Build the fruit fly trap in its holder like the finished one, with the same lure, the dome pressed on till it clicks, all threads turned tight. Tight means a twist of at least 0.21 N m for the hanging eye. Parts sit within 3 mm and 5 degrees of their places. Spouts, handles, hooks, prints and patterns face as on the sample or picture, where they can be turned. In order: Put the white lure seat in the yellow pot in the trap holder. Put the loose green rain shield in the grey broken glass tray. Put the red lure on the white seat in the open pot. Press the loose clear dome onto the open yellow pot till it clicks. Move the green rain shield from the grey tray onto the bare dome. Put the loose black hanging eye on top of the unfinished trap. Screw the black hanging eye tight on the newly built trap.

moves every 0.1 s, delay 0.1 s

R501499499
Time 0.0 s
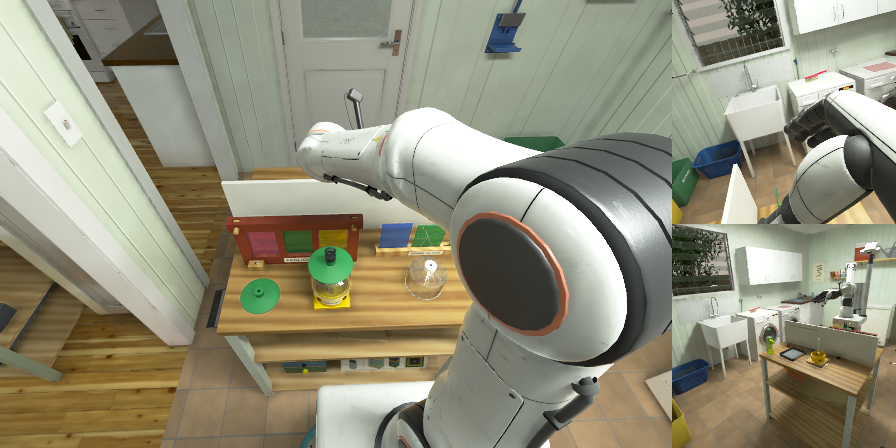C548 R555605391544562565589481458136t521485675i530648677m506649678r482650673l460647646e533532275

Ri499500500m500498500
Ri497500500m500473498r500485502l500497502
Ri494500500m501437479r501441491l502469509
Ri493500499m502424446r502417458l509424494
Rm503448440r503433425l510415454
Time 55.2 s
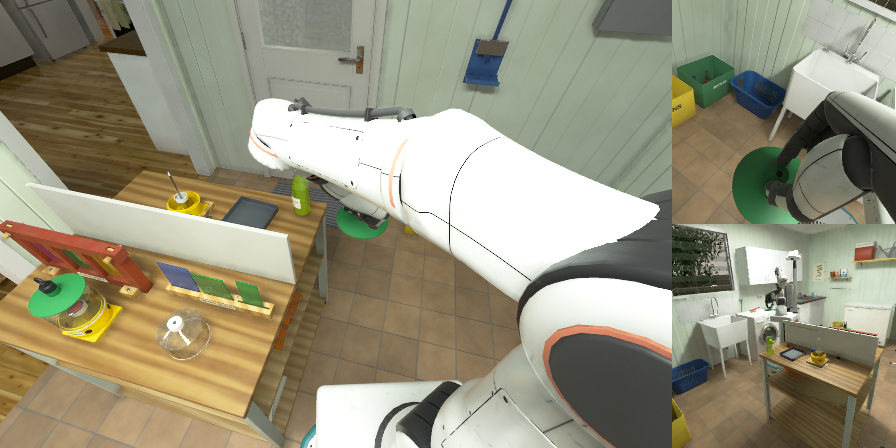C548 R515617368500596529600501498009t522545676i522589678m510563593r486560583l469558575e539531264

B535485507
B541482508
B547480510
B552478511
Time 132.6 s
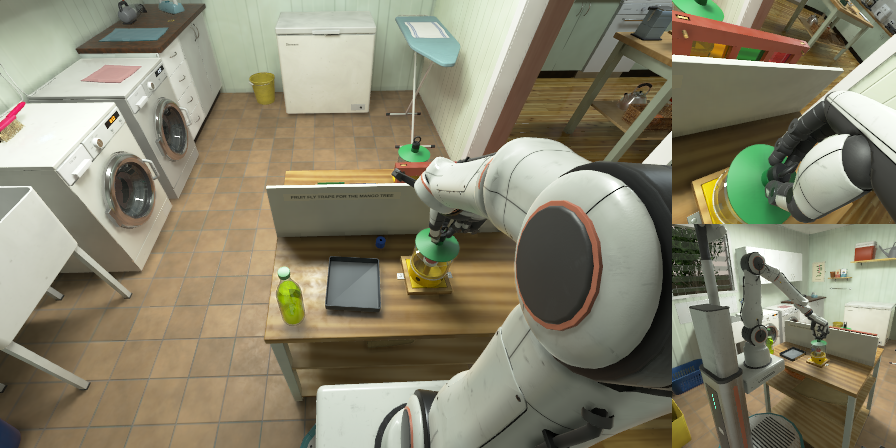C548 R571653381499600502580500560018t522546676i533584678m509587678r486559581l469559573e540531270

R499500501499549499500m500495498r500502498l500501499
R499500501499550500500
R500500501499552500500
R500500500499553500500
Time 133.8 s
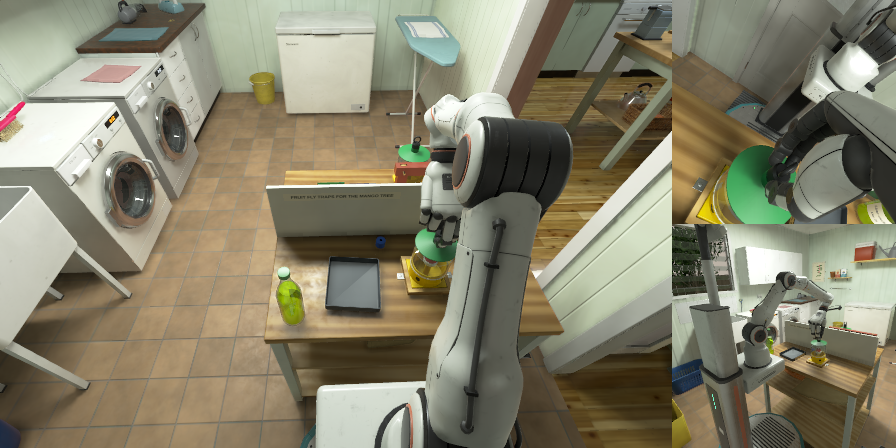C548 R571653381501600501488501401018t522546676i533584678m509587678r486561579l469560572e549553319

R500500500501551501500
R501500499501546501500t500506498i499497498m500497499
R501499499502528502500t500502500i500499500m500499500
R500499500502503502500t500499500i500501500m500501500
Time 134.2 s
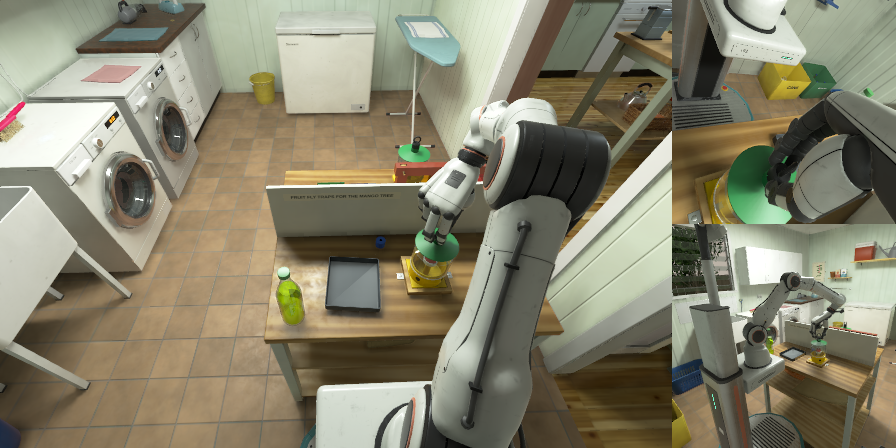C548 R571653381501600500425500434019t522546676i534585678m509588678r486561579l469560572e559553317

R499499500502476501500t500498500i500501500m500501500
R499500500501457500500t500498500i500502500m500502500
R499499501500448500500t499497500i500502500m500502500
R499499500500447500500t499495500i500507500m500505500r500499502l500499502
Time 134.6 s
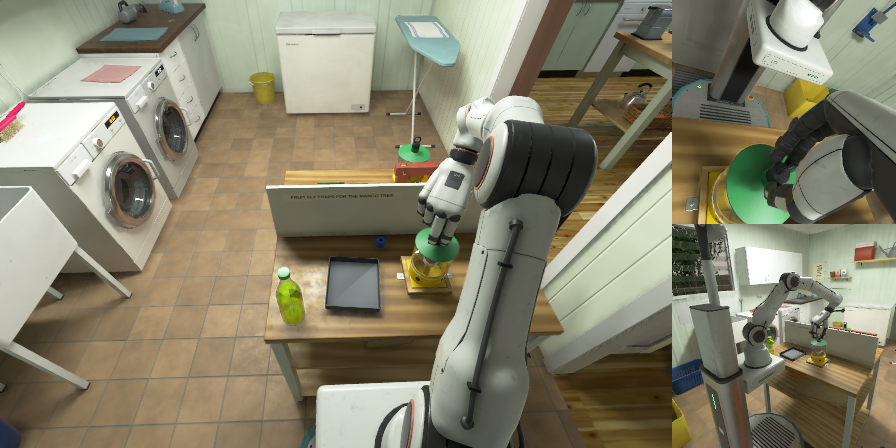C548 R571653381499600502469501405025t522543676i534589679m509590678r486561579l469560572e553554320

R499499499500448499500i500507499r500499505l501498505
R499499499500447499500t500498500r500498505l502496506
R499499500499447499500i500501500r500498509l501499505
R499498499499446499500l500500505
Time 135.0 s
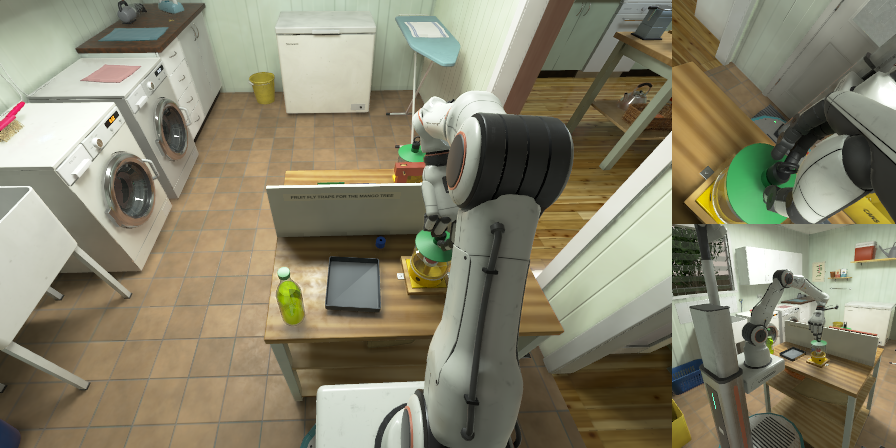C548 R570653381498600502537502407034t521539676i534595678m509594678r486559585l470556577e546550316

R500498499500447499500r500501505l500500504
R500498499500447499500i500499500r500500503
R499498499500447499500r500500503l500500502
R499498499501447499500r500499502l501500502
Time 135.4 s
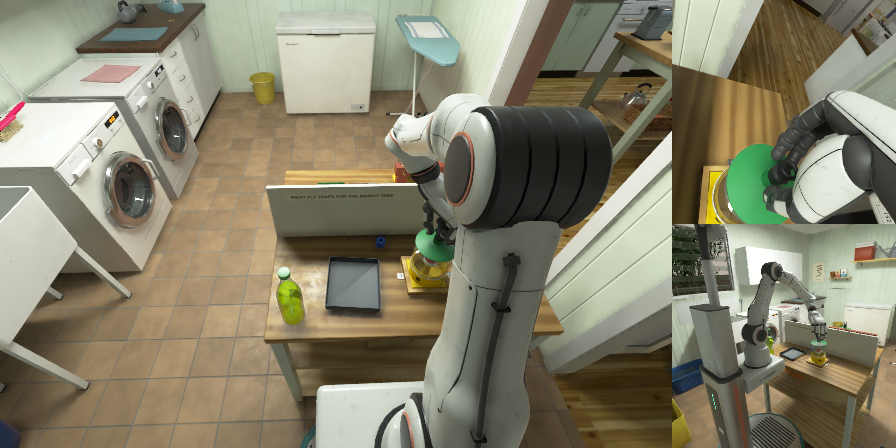C548 R570653381499600500592501461033t521539676i534594678m509594678r486558592l469556582e539540301

R499498498501449500500
R500498498501449500500l501499501
R500499498501450500500l500499501
R500499497501453500500
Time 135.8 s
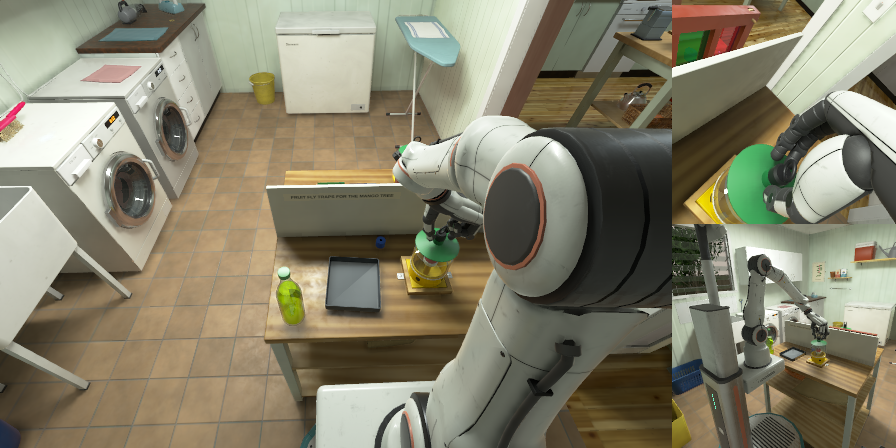C548 R570653381499600500589501545033t521539676i534594678m509594678r486557594l470556584e540532276

R500498498501463499500
R500497499502477500500
R500499499501484500500
R501499499501486500500
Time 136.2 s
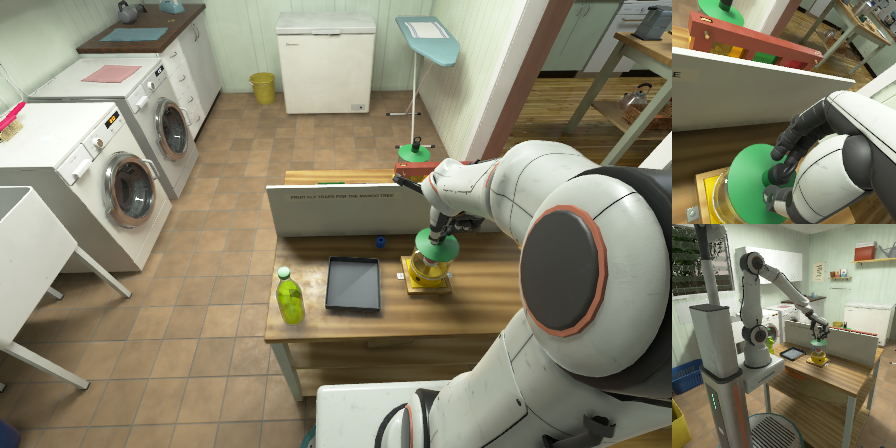C548 R570653381500600500565500576033t521539676i534594678m509594678r486557594l470555584e540531269

R500499499501486500500
R500499499501486500500
R501499499500486501500
R501499500500489501500t500504500i500495500m500495500
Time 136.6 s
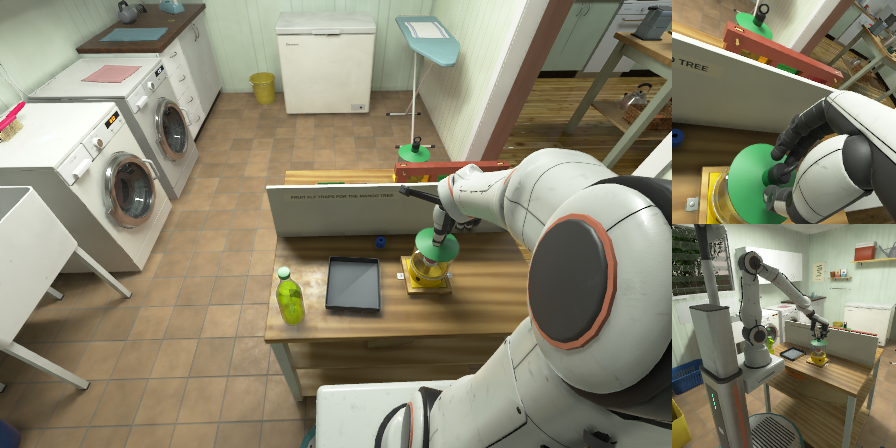C548 R570653381500600500545500589033t521539676i534594678m509594678r486557594l470555584e540531266

Ri500494500
R500500499501501500500t500504500i500494500m500495500
Rt500504500i500494500m500495500
R500500499500501500500i500494500m500495500
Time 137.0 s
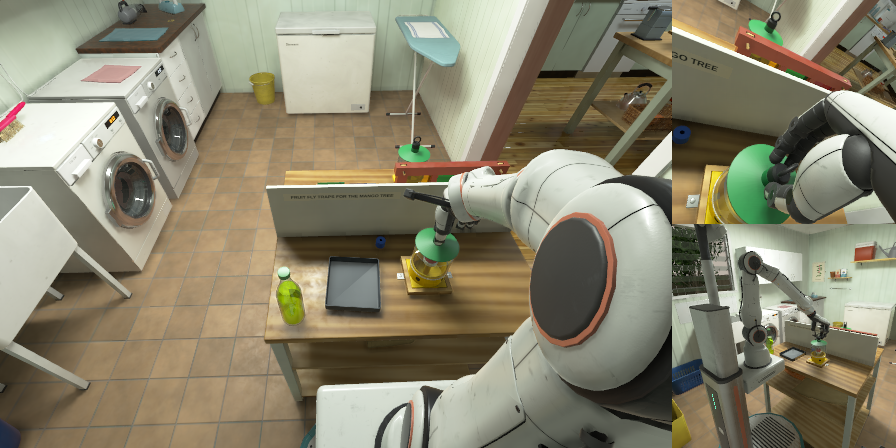C548 R571653381500600501542499591023t522544676i534587678m509589678r486557594l470555584e540531266

Rt499500500i500494499m500500499
Rt500502499i499498499m500498499
Rt500507498i499498498m500496498r500500498l501500498
Ri499498499r500500496l501501496
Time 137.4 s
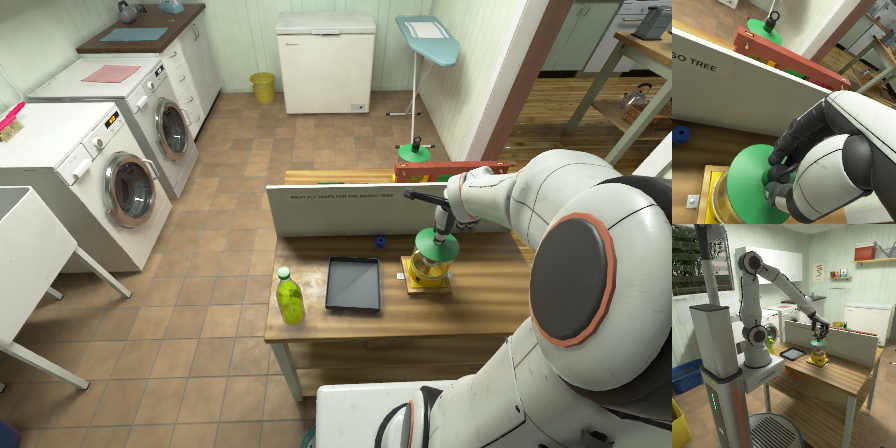C548 R571653381500600501543499590020t521544676i534584678m509588678r486557594l470555584e540531266

R500500499500503500500i499497499r500500496
R500500499500509500500r500500496l501501496
R500500499500513500500t501506499r500500496l501501497
R500500500500515500500t501507499i500496499m500495499r500500496l500501497
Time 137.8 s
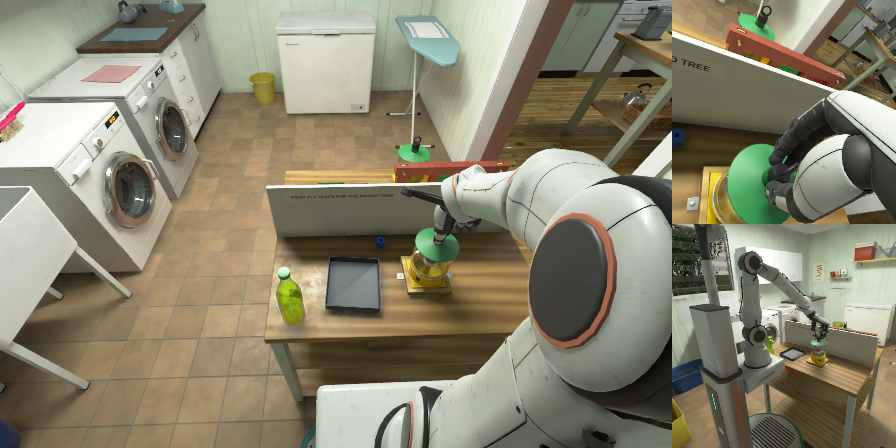C548 R571653381499600501553499585019t521545676i533585678m509587678r486557588l470557579e540531266

R500500500500516500500t501508498i500495499m500495498r499501496l500501497
R500500500500516500500t501509498m500494498r499501496l500501497
R500500500500515499500r500501496l500501497
R500500500499524500500r500501497l500501497
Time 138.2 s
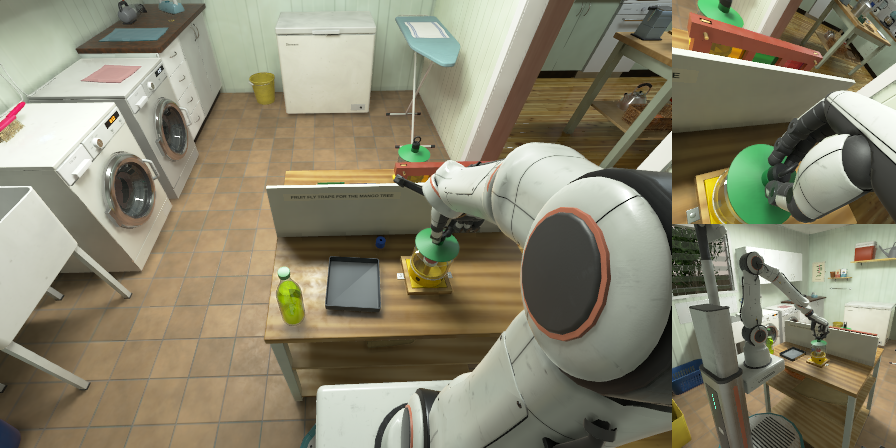C548 R571653381499600502569499572018t521545676i534584678m509587678r486558583l469558575e540531268

R500500500499537500500r500501497
R499500501499545500500
R499500501499549500500r499502499
R500500501499551500500
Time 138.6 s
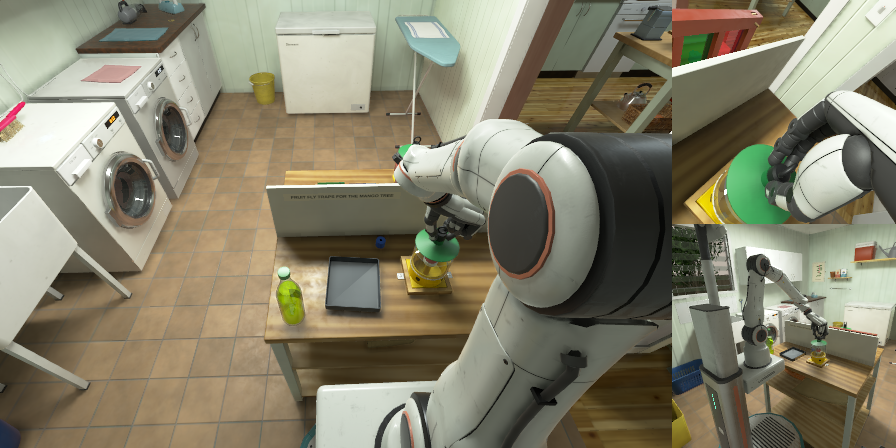C548 R570653381499600502598501522018t521545676i534584678m509587678r486559580l469559573e539532279

R500500500499551500500
R499500500499552500500
R499500501499552501500
R500501501499551502500
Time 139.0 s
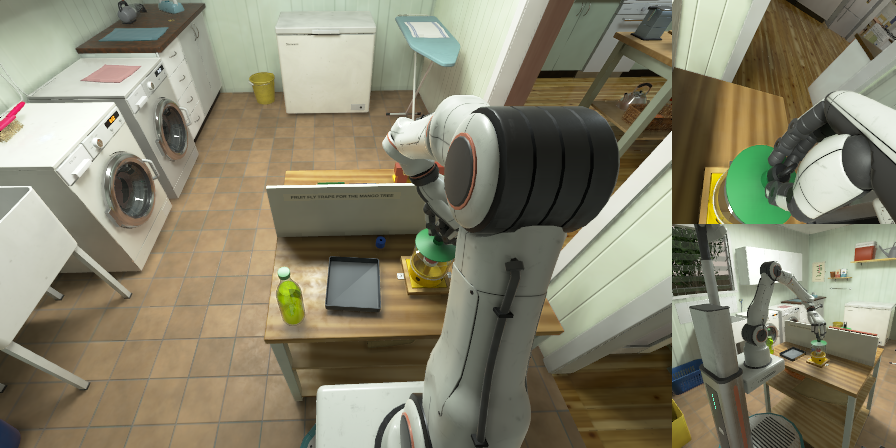C548 R570653381501600502585501447018t521546676i534584678m509587678r485560580l469559573e539539300

R501501500499552502500
R500501500499552502500
R500501500500552501500
R500501500501551501500
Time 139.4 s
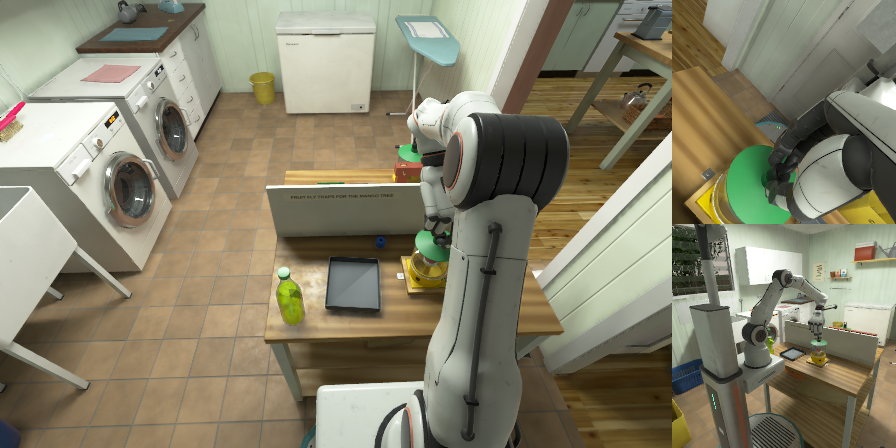C548 R570653381501600501522501402018t521546676i534584678m509587678r485560580l469559573e545550316

R500501500501552502500
R501500500501552502500
R501500500501552502500
R500500500502542502500t501505499i499498499m500497499
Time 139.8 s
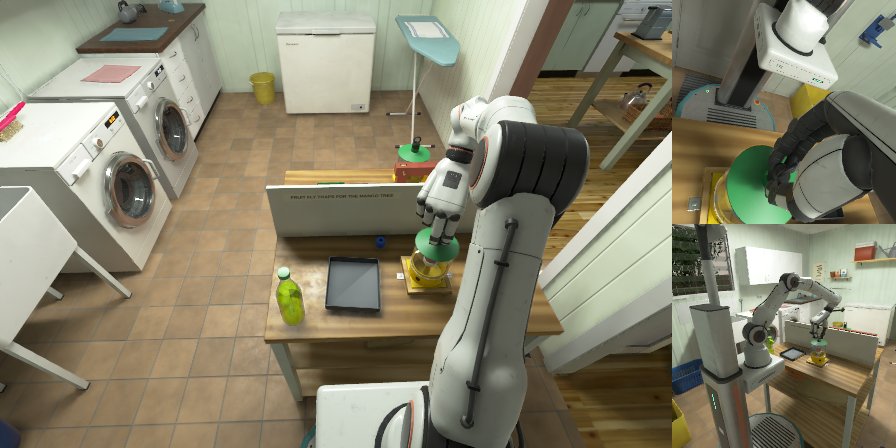C548 R571653381502600500446501416018t522546676i534584678m509587678r485560580l469559573e555555320

R500499500502521502500t500501500i500499500m500499500
R500499500502496502500t500499500i500501500m500501500
R500500500502470501500t500498500i500501500m500502500
R499500500501453500500t499498500i500502500m500502500
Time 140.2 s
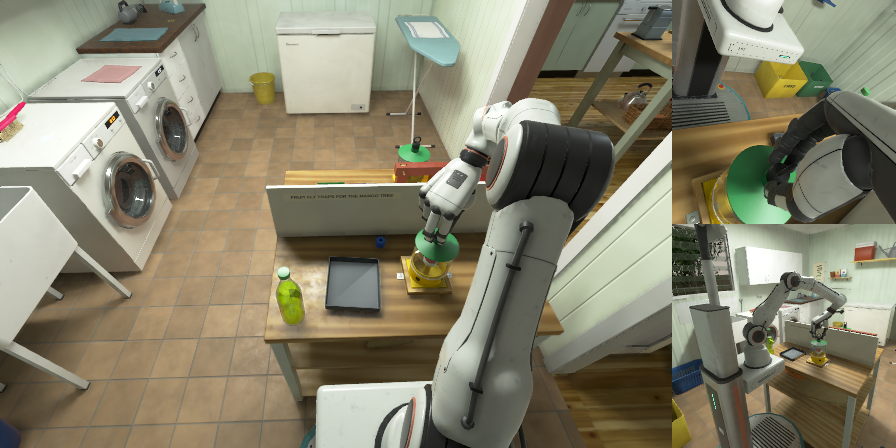C548 R571653381500600501433500426021t522545677i535586679m509589679r485560580l469559573e559553317

R499499501500448500500t499497500i500502500m500503500
R499499501500447500500t499494500i499508500m500505500r500498503l501498503
R499499500500447499500t500496500i499508499r500499505l500499505
R499499499500446499500t500498500r500499504l501496506
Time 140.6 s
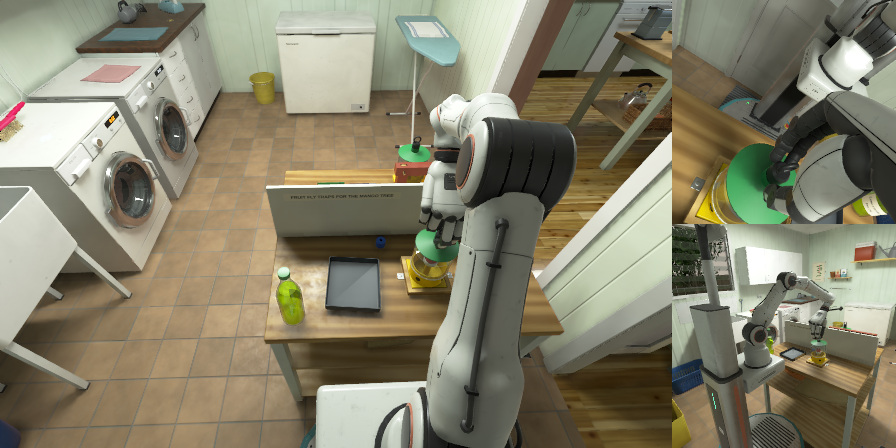C548 R570653381499600502514502401033t521539677i534594678m509594678r486558583l469558576e547551318

R499499499500447499500i500501500r500499509l501498507
R499498499500447499500i500499500l501499506
R499498499500446499500i500498500r500499506
R499498499500447499500r500500503l501500502
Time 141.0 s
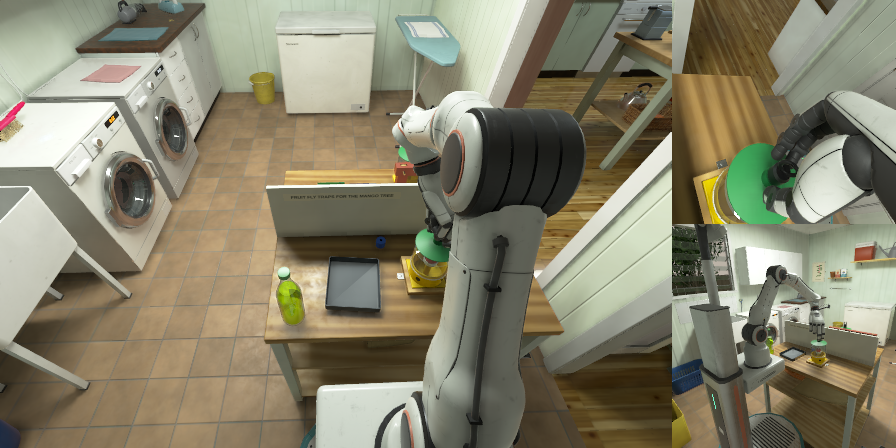C548 R570653381499600501574502433034t521539677i534595678m509594678r486557592l469556583e541544309

R500498499500447499500
R500498499500449499500
R499498498500449500500
R499498498501450500500
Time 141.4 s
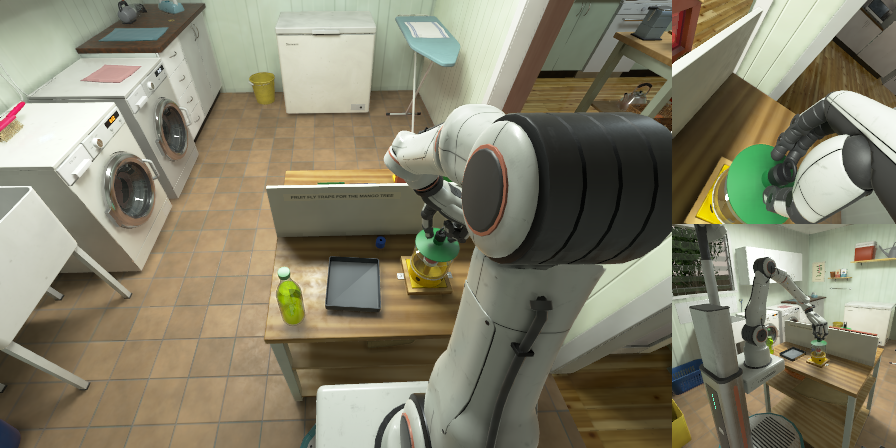C548 R570653381499600500600501506034t521539677i534594678m509594678r486557594l470555584e539535289

R500499498501451500500
R500499498501455500500
R500498499502468500500
R500498499502479500500
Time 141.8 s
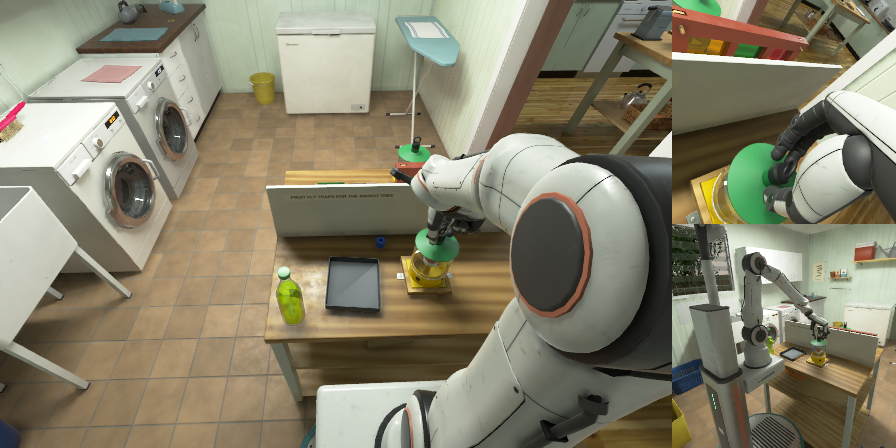C548 R570653381500600500571500571034t521539677i534594678m509594678r486557594l470555584e540531270

R500499499501485500500
R501499499501487501500
R501498499501486501500
R501499499500486500500
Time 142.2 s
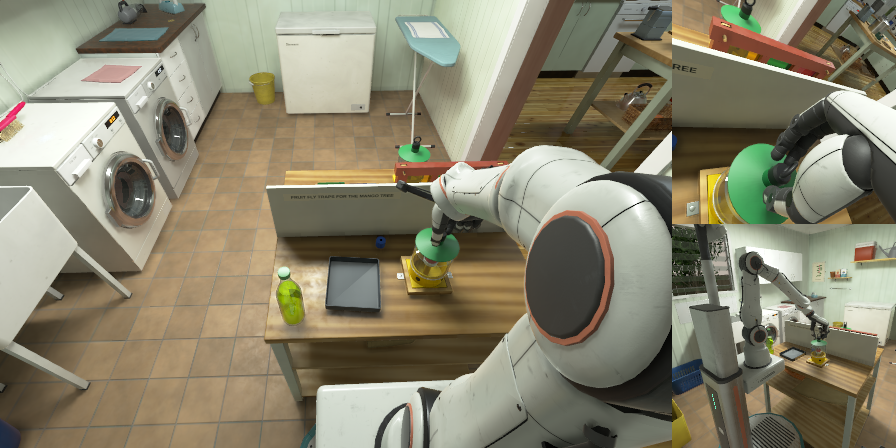C548 R570653381500600501553500585034t521539677i534594678m509594678r486557594l470555584e540531266

R501499499500487500500t500501500m500498499
R501499500501491500500t500505500i500495500m500494499
R500499500501497500500t500505500
R500500500500501500500t500505500i500495500m500495500
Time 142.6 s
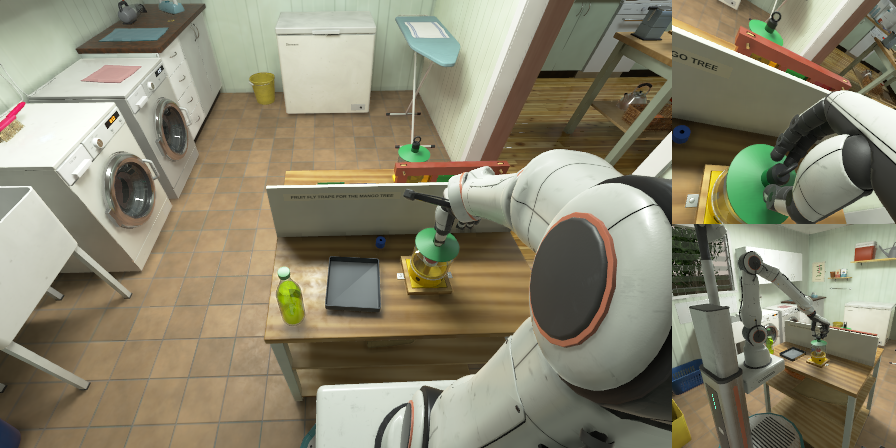C548 R571653381500600501541499591027t522542677i534591678m509590678r486557594l470555584e540531266

R500500499500502500500t500505500i500495500m500496500
R500500499t499500500i500495500m500495500
Rt500499500i500495500m500501500
Ri500498500
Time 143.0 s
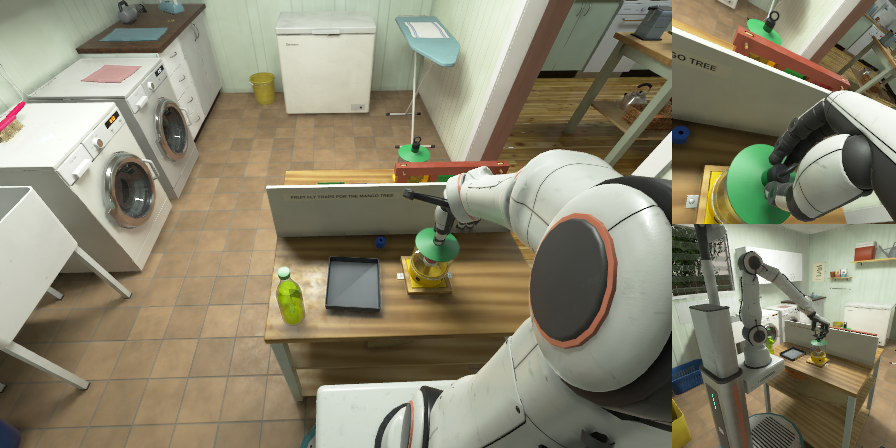C548 R571653381500600501543499590021t521543677i534585678m510588678r486557594l470555584e540531266

Rt500507499m499497499r500500499
Rt500510498i499497499m499494499r500500496l500501497
R500501499500504501500t500506499i499498499m500496499l501500496
R500501499500511501500t500506499i499497499r500500496l501501496
R500500499500515500500t501507498m500496498r500500496l501501496
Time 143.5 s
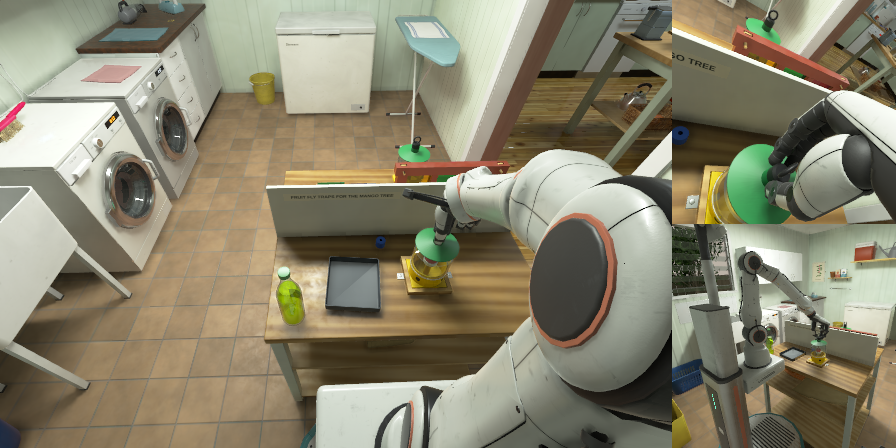C548 R571653381500600501545499589019t521545677i534585678m509587678r486557590l470556582e540531266

R500500500500515499500t501508498i499496499m499495498r500501496
R500501500499515500500t501509497i499496498m499494498r500501496l500501497
R500500500499516500500t501510497i499495498r500501496l500501497
R500500500500517500500r500501496l500501497
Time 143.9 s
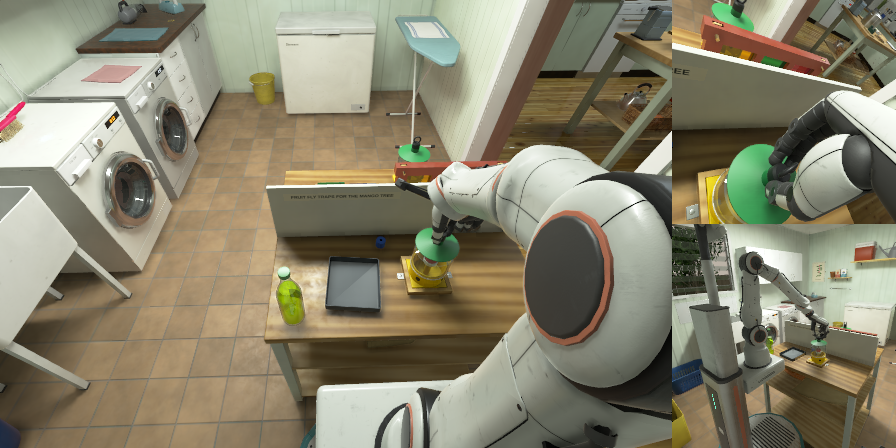C548 R571653381499600501564500577018t521546677i533584678m509587678r486558586l470557577e540531268

R500500500500527499500r500501496l500501497
R500500500499540500500r499501497
R500500501499547500500
R499500501499549500500r499502499l500501499
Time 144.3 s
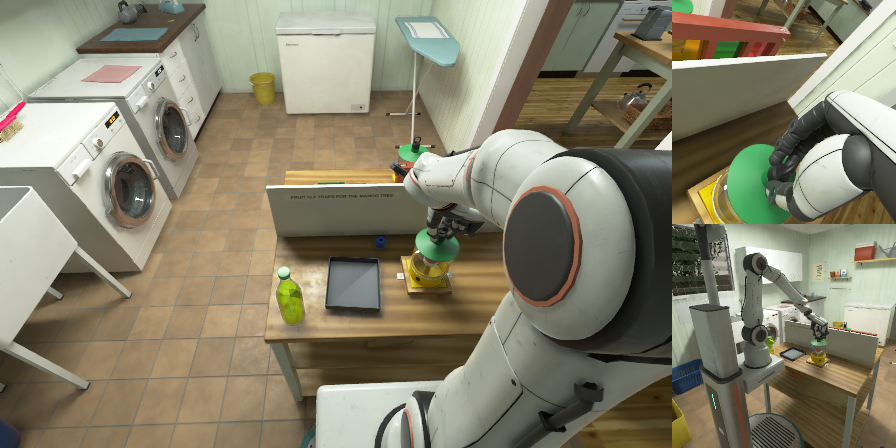C548 R571653381499600502590500543018t521546676i533584678m508587678r486559581l469559573e540532276

R499500500499551500500
R500500500499552500500
R500500501499552501500
R500500501499551501500
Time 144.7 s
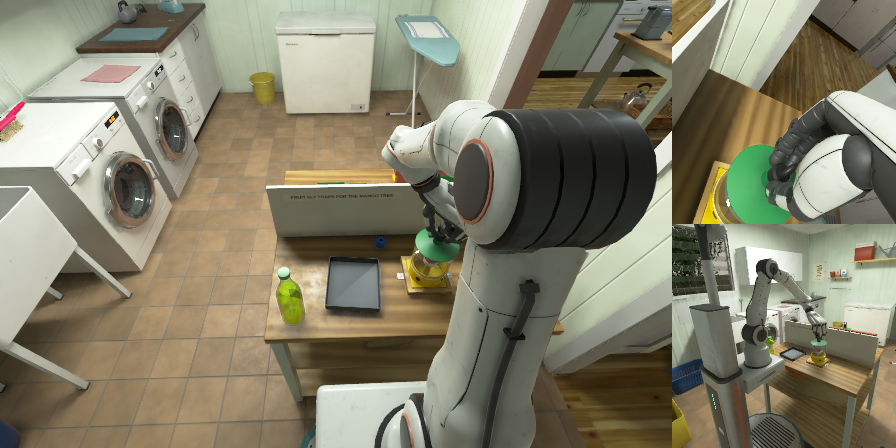C548 R571653381500600502591501459018t521546676i533584678m508587678r485560580l469560573e539540301

R500500500499552501500
R500501500499551502500
R501501500500553502500
R501500500500552502500
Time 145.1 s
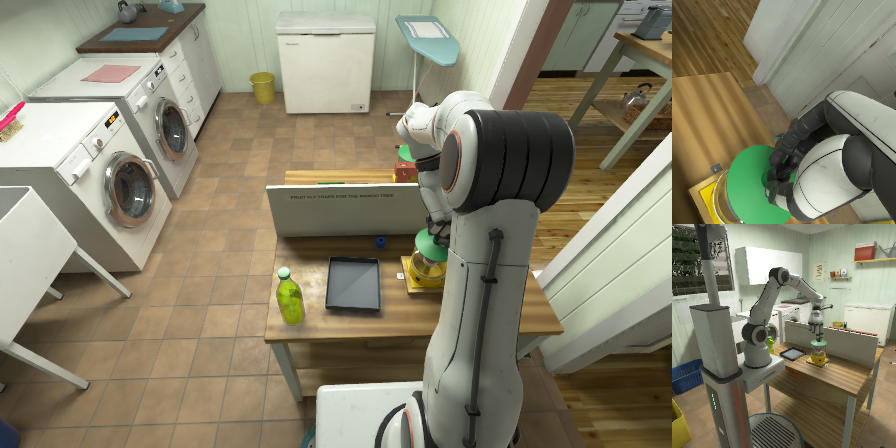C548 R570653381501600501544501410018t521546676i533584678m508587678r485560580l469560572e543548314

R500500500500551502500
R500500500501552502500
R501500500501550501500
R501500499502551501500t500508498i499496499r500501499
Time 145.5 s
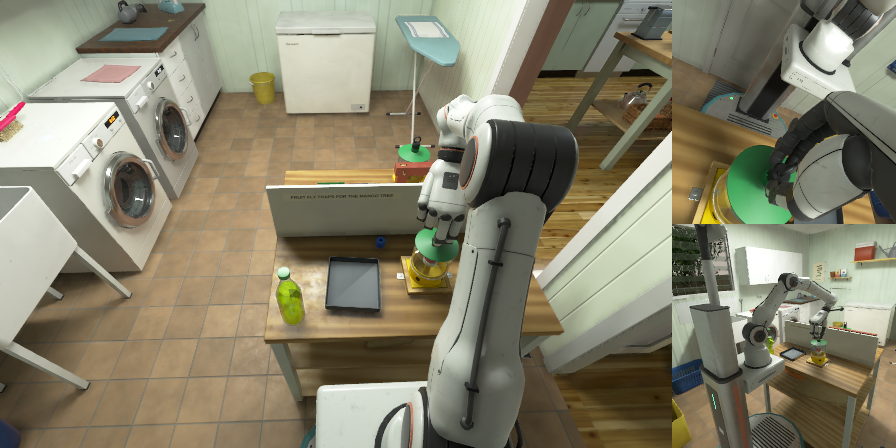C548 R570653381501600500467501406018t522546676i533585678m508587678r485560580l469560572e553554320

R500500500502537502500t500504499i500498499m500497499
R500499500502513502500t500499500i500501500m500501500r500499500
R500499500501486501500r500499500
R500499500501463501500t500499500i500502500m500502500
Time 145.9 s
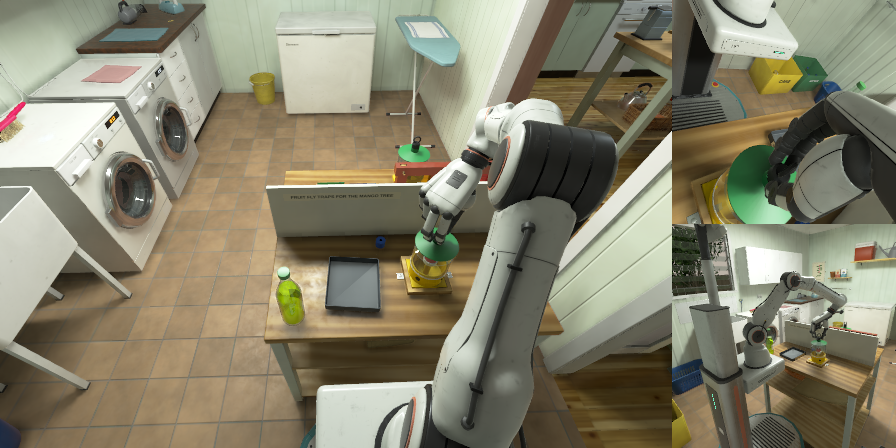C548 R571653381500600500426500432021t522545677i534586678m508588678r486560580l469560572e558554318

R499499501501450500500t499498500i500502500m500502500
R498499500501447500500t499496500i500504500m500504500
R498499499500446499500t499495500i500506500m500505500r500499506l501498505
R500499500499447499500i500506500r500498505l500498504
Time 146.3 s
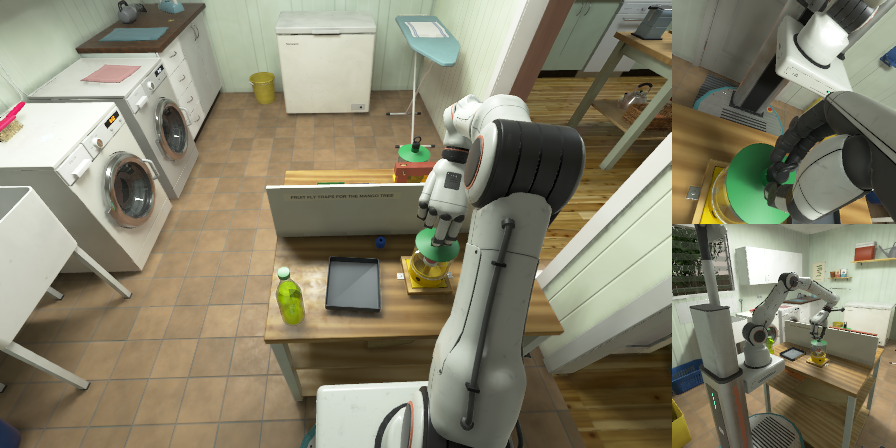C548 R570653381499600502490502400028t521542677i534590678m508592678r486560580l469560573e549552318

R500499500499447499500i500503500r500498510l501497507
R500499499500447499500l500500505
R499498499500448499500i500499500r500499506l500501504
R499498499500447499500r500500503l501500502
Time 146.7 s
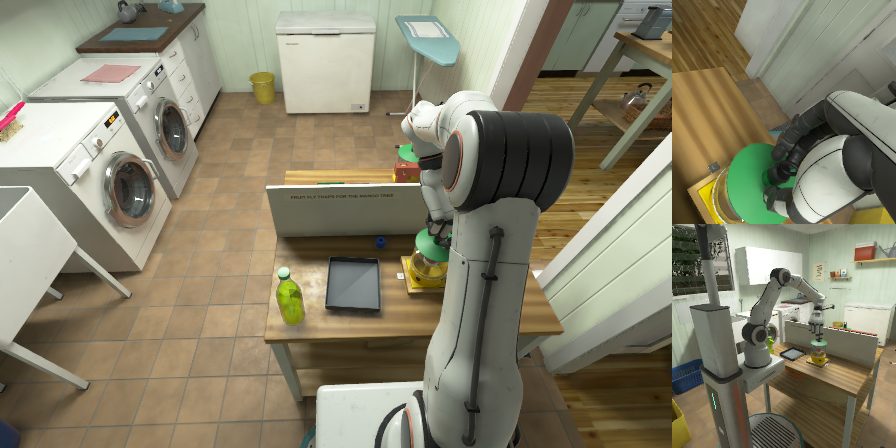C548 R570654381499600501556502417034t521539677i534595678m509594678r486557590l469557580e542546311

R499498499500446499500r500500502l501500502
R499498498500446499500l501499501
R500498498501447500500r500500501l500499501
R500498498501449500500l500499501
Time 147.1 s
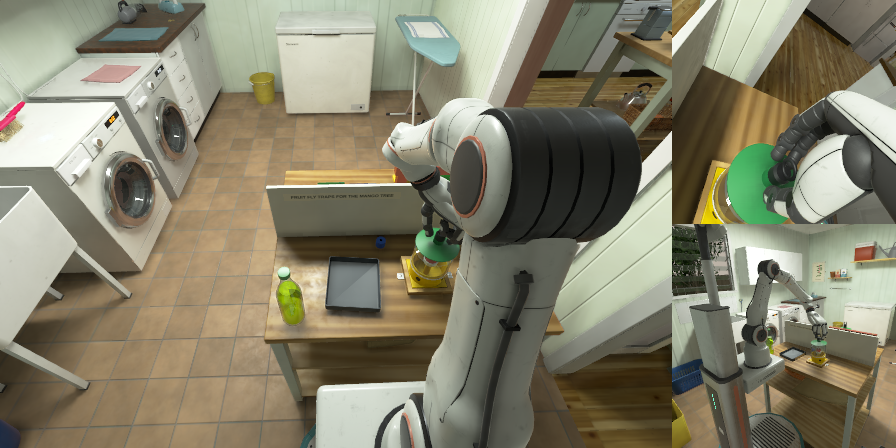C548 R570654381499600500600501493033t521539677i534594678m509594678r486557593l469557583e539535288

R499498498501451500500
R499498498501451500500l501499501
R500498498501458499500
R501498499502473499500
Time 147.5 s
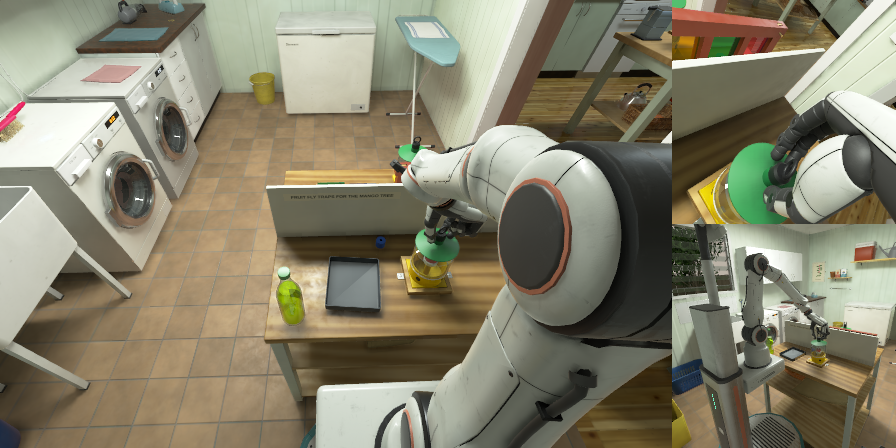C548 R570653381499600500579501561033t521539677i534594678m509594678r486557594l470556584e540531271

R500498499501482500500
R500499499501485500500
R501499499501486500500
R501499499500486501500
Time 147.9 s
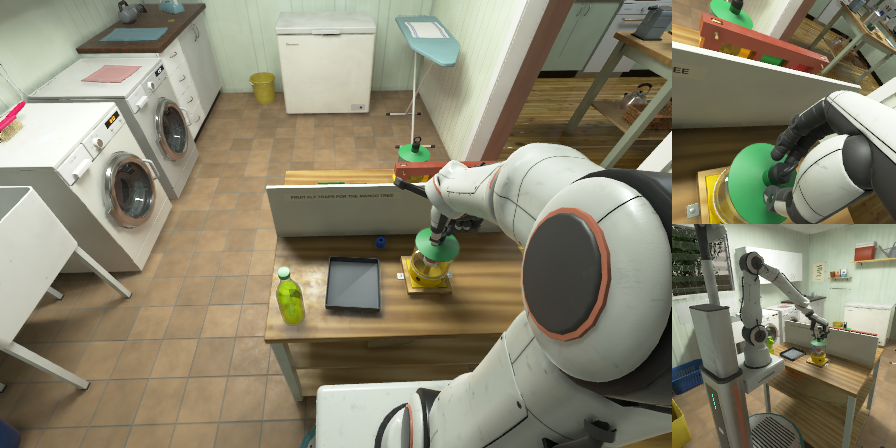C548 R570653381500600500560500580033t521539677i534594678m509594678r486557594l470555584e540531268

R500499499500486501500
R501499500501487500500t500502500i500498500m500497500
Rt500505500i500495500m500495500
Ri500495500m500495500
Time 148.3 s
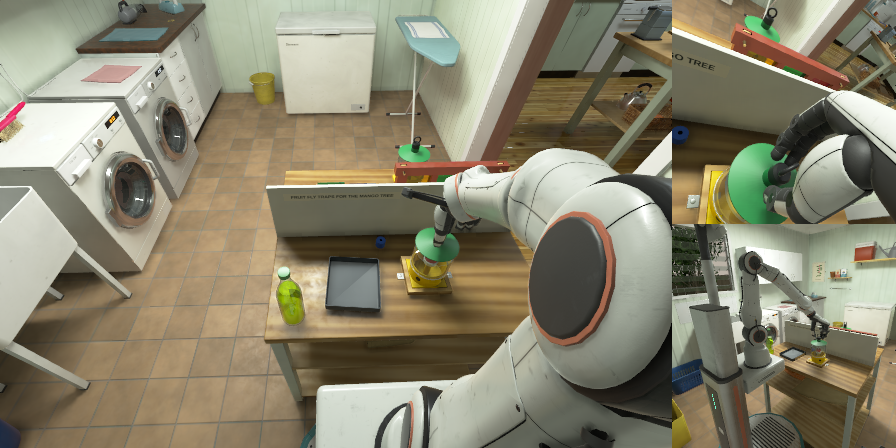C548 R571653381500600501541499591031t521540677i534592678m508593678r486557594l470555584e540531266

R500500499500501500500t500504500i500495500m500495500
R500500499500502500500t500504500i500495500m500495500
Rt500499500i500495500m500494500
Rt500499500i500494500m500500499
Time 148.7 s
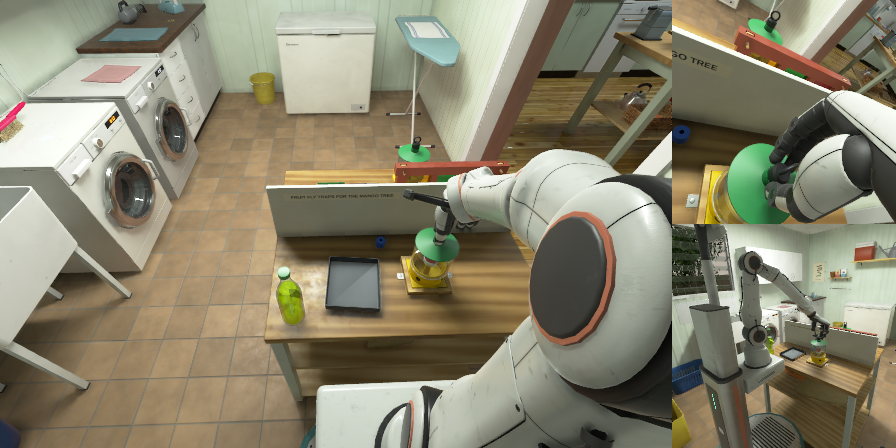C548 R571653381500600501543499590021t521544677i534587678m509588679r486557594l470555584e540531266

Rt500504499i499499499m500498498
Rt501510498i499499499m500497498r500501497l500501498
R500500499500501500500r500500496l501501496
R500500499500506500500i500497499m500496499r500500496
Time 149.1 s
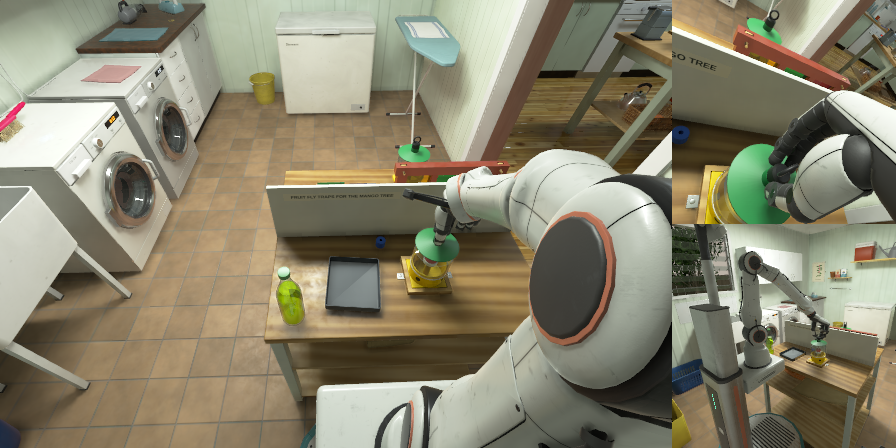C548 R571653381500600501543499590020t521544677i534585678m509587678r486557593l470556584e540531266

R500500500500512500500r500500496l501501496
R500500500500515500500r500500496l501501497
R500500500500515500500t501508498m500495498r500501496l500501497
R500500500500515500500t501509498i499496499m500494498r500501496l500501497
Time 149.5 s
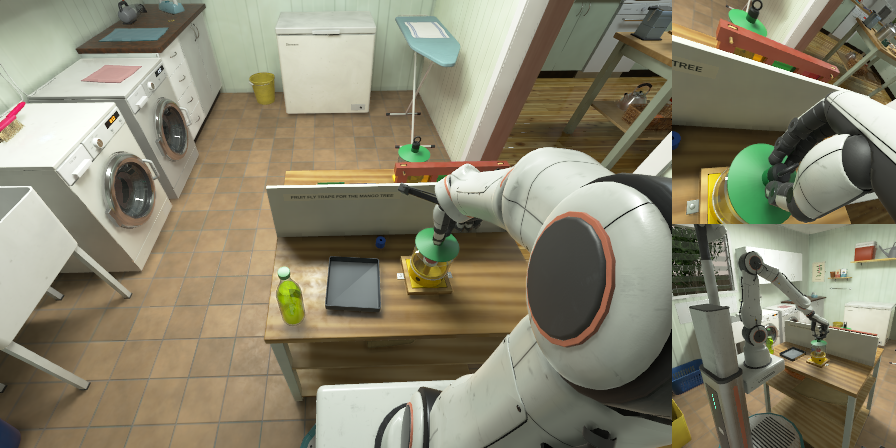C548 R571653381500600501556499583019t521545677i534585678m509587678r486557588l470557578e540531267

R500500500500516500500t501510497r500501496l500501497
R500500500500520500500r500501496l500501497
R500500500499531500500r499501497l500501497
R500500501499542499500r499501497
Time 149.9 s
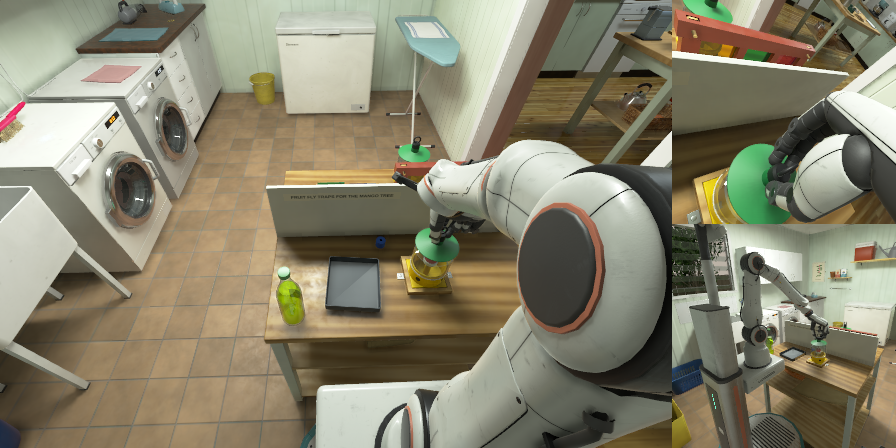C548 R570653381499600502580500560019t521546676i534585678m509587678r486558582l469559574e540531273

R500500501499548499500
R500500501499551500500r500502499
R499500501499552501500
R499500500499551501500
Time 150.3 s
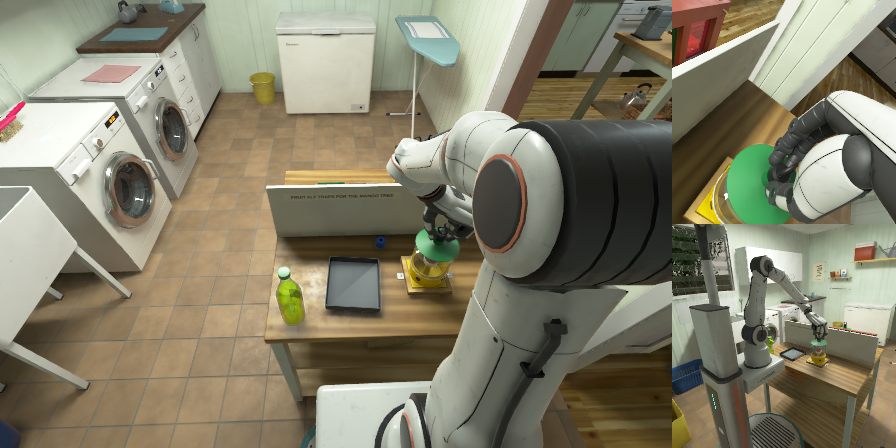C548 R571653381500600502600500491019t521545676i534585678m509587678r486560580l469559572e539536293

R500500500499552501500
R500500500499552501500
R500500500499552501500
R500500500499551502500
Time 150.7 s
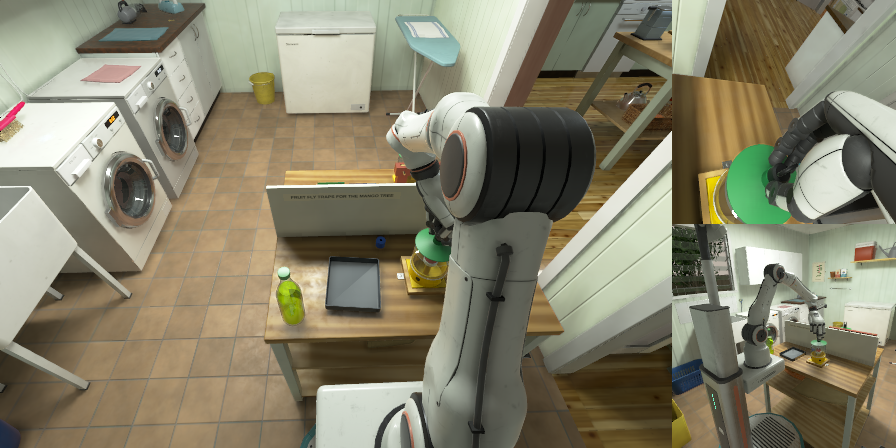C548 R570653381501600502571501429019t521545676i534585678m509587678r486560580l469559572e540544307

R501501500500552502500
R501500500500551502500
R500500500501552502500
R501500500501552502500
